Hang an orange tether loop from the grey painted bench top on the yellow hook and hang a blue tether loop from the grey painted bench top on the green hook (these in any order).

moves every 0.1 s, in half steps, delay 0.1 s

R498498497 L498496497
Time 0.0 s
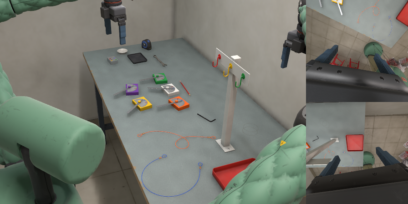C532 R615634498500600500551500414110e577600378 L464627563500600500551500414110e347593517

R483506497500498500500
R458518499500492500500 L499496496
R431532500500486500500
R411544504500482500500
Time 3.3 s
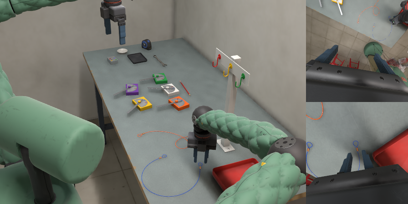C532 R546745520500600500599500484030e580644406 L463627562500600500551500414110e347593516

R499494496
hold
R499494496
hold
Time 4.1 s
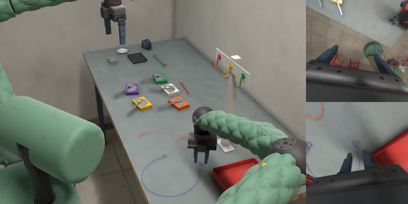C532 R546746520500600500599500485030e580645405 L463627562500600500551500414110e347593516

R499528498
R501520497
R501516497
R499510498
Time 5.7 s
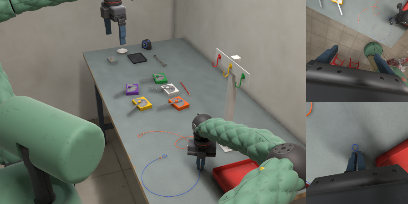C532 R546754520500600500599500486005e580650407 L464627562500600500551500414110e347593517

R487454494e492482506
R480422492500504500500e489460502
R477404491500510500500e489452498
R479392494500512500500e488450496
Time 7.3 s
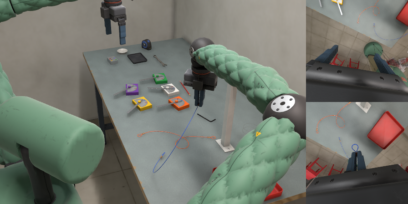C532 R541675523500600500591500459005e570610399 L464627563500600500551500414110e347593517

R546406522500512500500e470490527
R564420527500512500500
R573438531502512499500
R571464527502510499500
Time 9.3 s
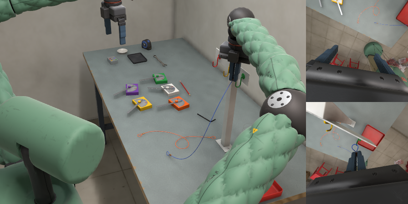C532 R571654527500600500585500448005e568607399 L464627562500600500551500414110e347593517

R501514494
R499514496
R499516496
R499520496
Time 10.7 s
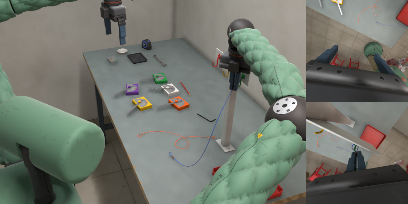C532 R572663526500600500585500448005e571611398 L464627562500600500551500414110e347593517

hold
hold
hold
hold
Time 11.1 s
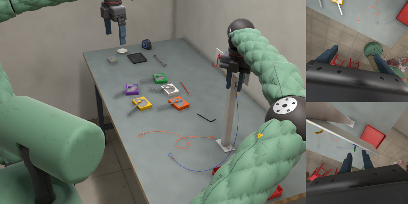C532 R572663526500600500585500448030e571611398 L464627562500600500551500414110e347593516

hold
hold
R497498495
hold
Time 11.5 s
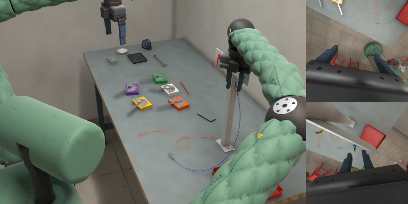C532 R572663526500600500585500448030e571611398 L464627562500600500551500414110e347593516

R499496496
hold
hold
hold
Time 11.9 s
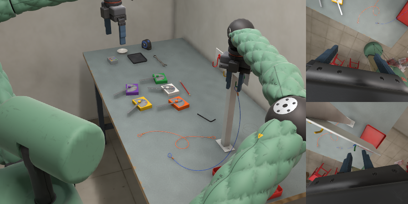C532 R572663526500600500585500448030e571611398 L464627562500600500551500414110e347593517

hold
R483484485 L508522504
R465468468 L519550511
R456456445e502466467 L528578517500498500500
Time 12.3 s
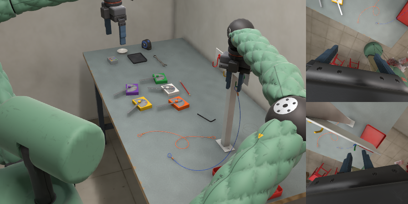C532 R571663525500600500585500448030e571610397 L464629563500600500551500414110e347594517

R455456424 L532590522
R464458409 L533600521500498500500
R471466402 L532602520502498499500e538528542
R480470398 L530602521502498499500e536526541
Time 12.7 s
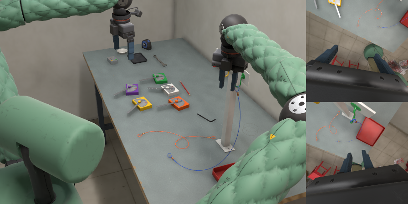C532 R562654511501600500585500448030e574601384 L471648568500600499552500414110e352599525

R485474395 L527602518502498499460e538530542
R489474392 L527606518500498500460e540534546
R491480393e522486421 L524604518500498500460e540534543
R494480393e520488417 L523608516502498499460e540534543
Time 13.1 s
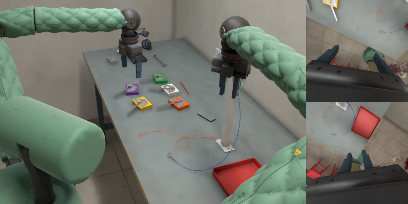C532 R559650490500600500585500448030e580595364 L477670572500600500553500415096e357604532

R496482397e517494421 L520608513502498499460e540536543
R497486413e516500437 L518608512502498499460e543536539
R499488433 L518608512e545536540
R499494462 L517610511500498500500e545538540
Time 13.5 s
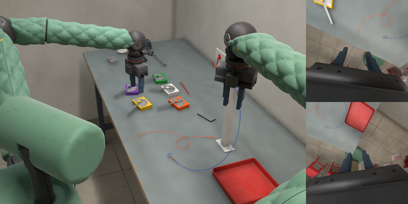C532 R558646470500600500585500448030e583592346 L482694576500600500554500416045e363611539

L514606510e546536537
R499498498500500500500 L511608509501496497500e546536534
L509610506
R498496494 L507604503502498499500
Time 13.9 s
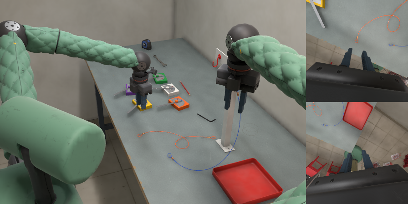C532 R558646466500600500585500448030e584592342 L485718579500600500556500417030e371618545

L506602501
L504586499
L502564499502498499500
L498532497
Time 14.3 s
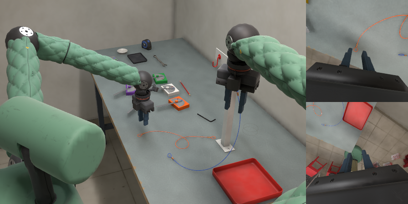C532 R558646466500600500585500448030e584592341 L487740580500600500557500418030e378625550

hold
hold
hold
hold
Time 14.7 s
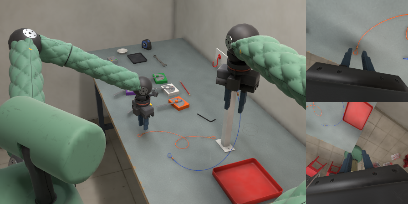C532 R558646466500600500585500448030e584592341 L487744580500600500557500418030e379627551

hold
L499494498
R501498497 L498492497
hold
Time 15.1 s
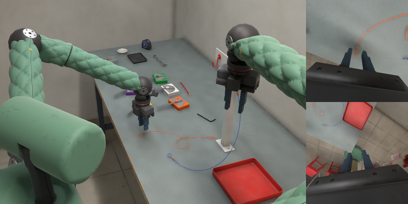C532 R558646466500600500585500448030e584592341 L487744580500600500557500418030e379627551

hold
hold
L499512498
L499528498e531508511
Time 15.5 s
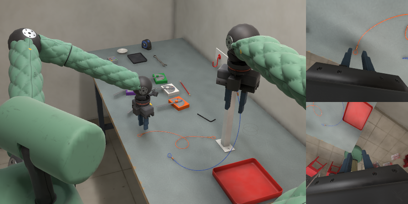C532 R558646466500600500585500448030e584592341 L487744580500600500557500418030e379626551

R499498498 L499532498500502500500e532510512
L499526498e529512512
L498522497e524512511
L498518497e523510509
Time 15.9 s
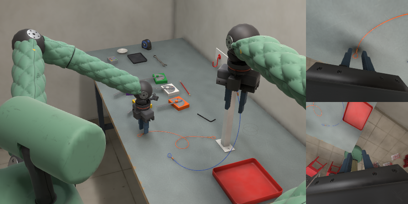C532 R558646466500600500585500448030e584592342 L487750580500600500557500418030e382628553

L498510497e522508507
L498504497e519506507
L498500497
hold
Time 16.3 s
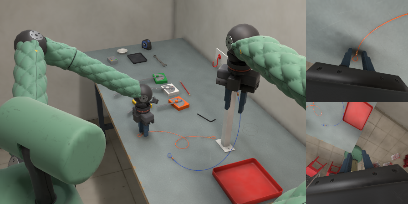C532 R558646466500600500585500448030e584592341 L487754580500600500557500418030e383629553

hold
L499498498500500500470
hold
hold
hold
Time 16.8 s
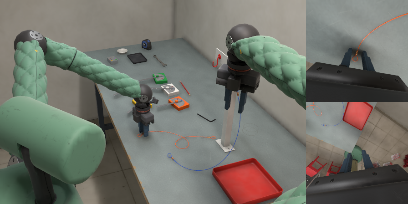C532 R558646466500600500585500448030e584592342 L487754580500600500556500417029e383629553

hold
hold
hold
hold
L499476498
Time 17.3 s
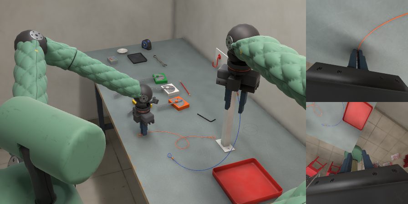C532 R558646466500600500585500448030e584592342 L487754580500600500557500417005e383629553

L502454496500496500500
L508438494500484500500
L511436491500474500500
L519432490500466500500
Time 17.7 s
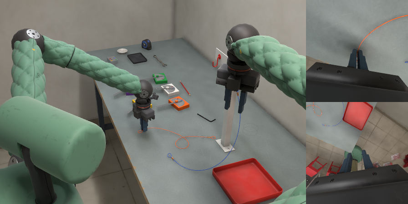C532 R558646466500600500585500448030e584592341 L488747580500600500561500420005e381627552

L524428489500462500500e532456491
L528426488500460500500
L529430486500460500500
L533430485500460500500
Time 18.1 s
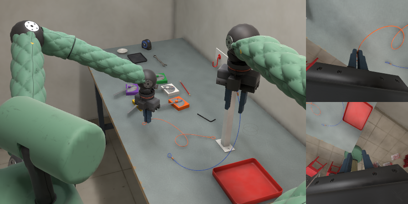C532 R558646466500600500585500448030e584592341 L492735578500600500577500436005e384617549

L533430485500460500500
L535432484500462500500
L537434483500462500500
L538434482500460500500
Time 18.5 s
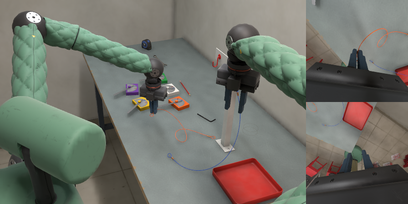C532 R558646466500600500585500448030e584592342 L499721576500600500592500461005e389608545

L539434483500460500500e553456482
L539436483500462500500e554456481
L541436482500462500500e554458481
L541436482499460498500e554460481
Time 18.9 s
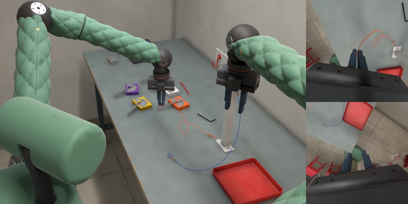C532 R558646466500600500585500448030e584592342 L508706572500600500600500492005e397598541

L541438482499460498500e551468483
L544438480502460499500e543488496
L542440480500462500500e538500503
L544440480500460500500e534508508
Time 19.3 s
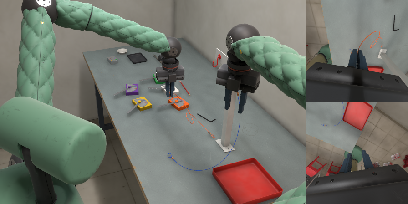C532 R558646466500600500585500448030e584592342 L517694569500600500598500521005e404590536

L544440480500460500500e539504505
L544444480500462500500e542508508
L546440479500462500500e544502505
L545442477502462499500e543508507
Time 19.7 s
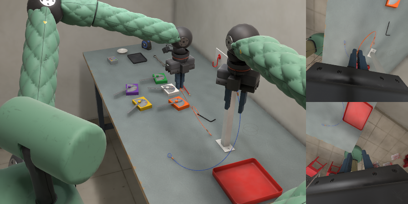C532 R558646466500600500585500448030e584592342 L527682565500600500588500548005e408589536

L547444476502460499500e544516512
L546446479500460500500e548516511
L548444478500460500500e553510508
L551444476500462500500e556504501
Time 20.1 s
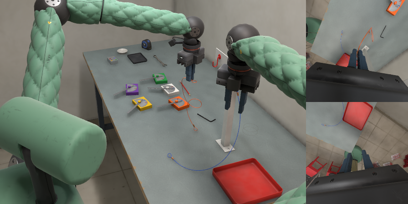C532 R558646466500600500585500448030e584592342 L537671561500600500570500571005e414590537

L552446473500462500500e560494494
L549448472500462500500e560500496
L551448471502460499500e562498492
L546460475502464499500e562494488
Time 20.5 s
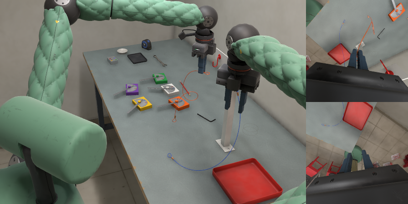C532 R558646466500600500585500448030e584592342 L548660556500600500547500588005e423589536

L541466475499470498500e558498490
L526478481499482498500e544506497
Le528510503
hold
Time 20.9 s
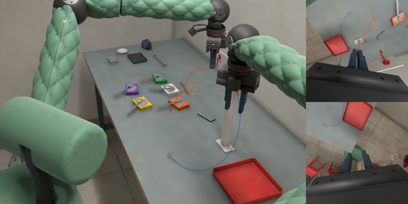C532 R558646466500600500585500448030e584592342 L556654552500600500528500596005e430588534

L496494498500500500500
hold
L501496497
L502496496
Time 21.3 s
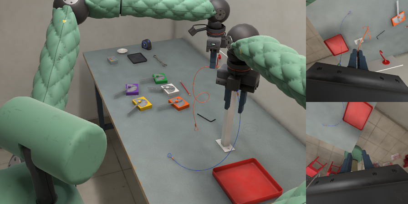C532 R558646466500600500585500448030e584592342 L556654552500600500528500596005e430587534

L512496499
L521494506
L524498508
L519506504
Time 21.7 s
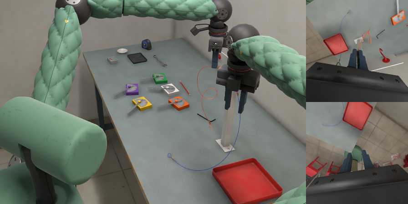C532 R558646466500600500585500448030e584592342 L559653553500600500528500596005e432587533

L512508499
L503508498
L498510497
L498514497
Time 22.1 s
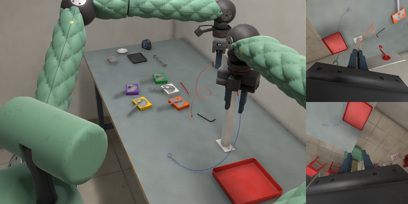C532 R558646466500600500585500448030e584592342 L562656554500600500528500596005e435588533

L499518496
L501520497
L501522497
L501520497
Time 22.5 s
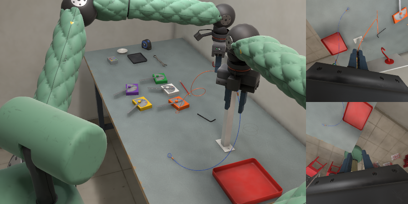C532 R558646466500600500585500448030e584592342 L562660554500600500528500596005e436589534

L499512498
hold
hold
hold
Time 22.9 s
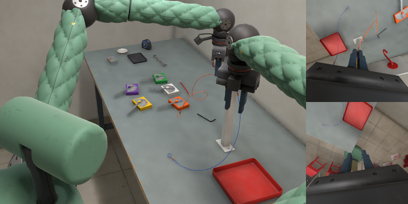C532 R558646466500600500585500448030e584592342 L562663554500600500528500596005e436590535

hold
L499496496
hold
L500496493
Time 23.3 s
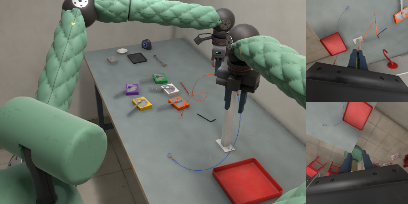C532 R558646466500600500585500448030e584592342 L562663554500600500528500596005e436590535

hold
hold
hold
hold
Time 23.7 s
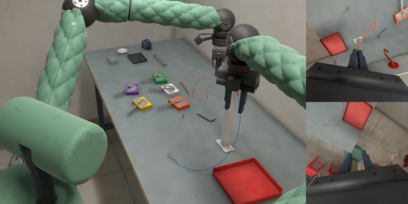C532 R558646466500600500585500448030e584592342 L562663554500600500528500596005e436590534

L498496497500500500525
hold
hold
hold
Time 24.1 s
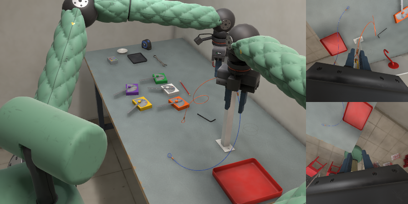C532 R558646466500600500585500448030e584592342 L562663554500600499528500596026e436590535

hold
hold
hold
hold
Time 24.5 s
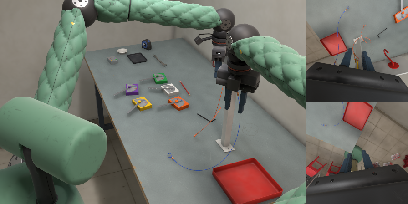C532 R558646466500600500585500448030e584592342 L562663554500600500528500596030e436590535

hold
hold
hold
hold
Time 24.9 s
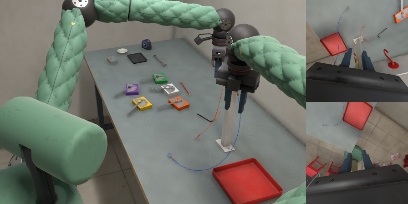C532 R558646466500600500585500448030e584592342 L562663554500600500528500596030e436590535

hold
L480478492
L455460487
L430442484e446494505
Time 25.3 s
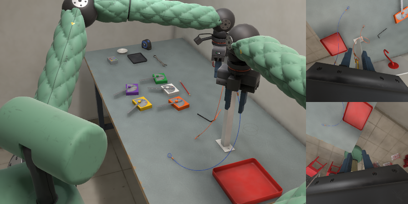C532 R558646466500600500585500448030e584592342 L561662553500600499528500596030e435590534

L414438485e434496505
R498496497 L405440491e427498505
L401446496501498502500e422504506
L399450500
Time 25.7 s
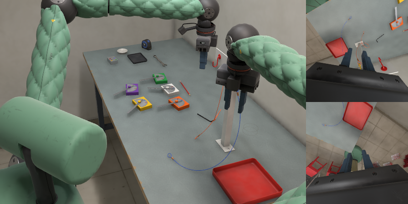C532 R558646466500600500585500448030e584592342 L547652551501600500528500596030e417587535

L401456503
L417464505
L435474503
L466484499
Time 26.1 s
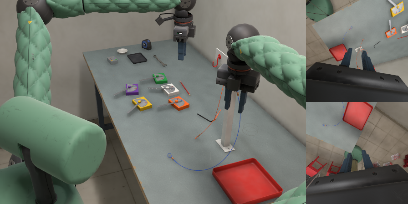C532 R558646466500600500585500448030e584592342 L524642552501600500527500596030e398590535

R502498496 L489494498
hold
L501498497
hold
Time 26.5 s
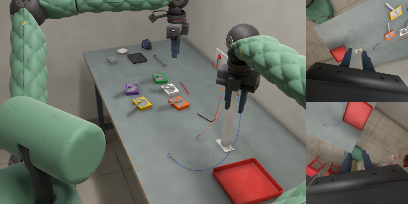C532 R558646466500600500585500448030e584592342 L520641553500600500527500596030e394590535

R495496496
L495496496
hold
L498496497
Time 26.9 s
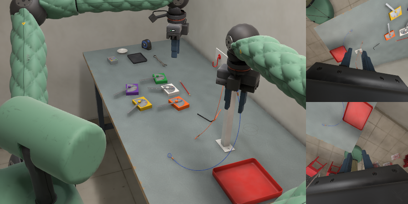C532 R558646466500600500585500448030e584592342 L520641553500600500527500596030e393590535

hold
hold
hold
hold
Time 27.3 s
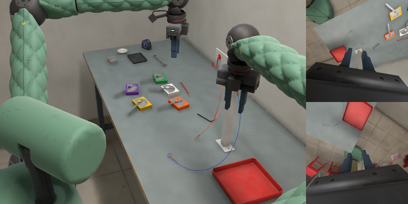C532 R558646466500600500585500448030e584592342 L520641553500600500527500596030e393590535

hold
hold
hold
hold
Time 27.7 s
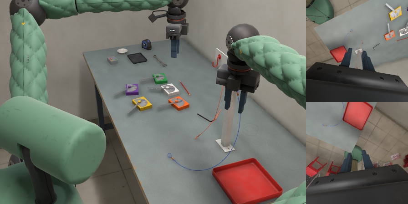C532 R558646466500600500585500448030e584592342 L520641553500600500527500596030e393591535

hold
hold
hold
hold
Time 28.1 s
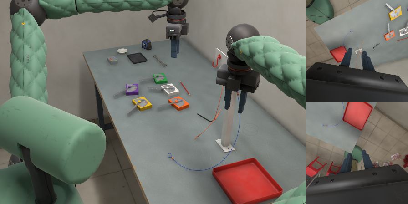C532 R558646466500600500585500448030e584592342 L520641553500600500527500596030e393591535

done
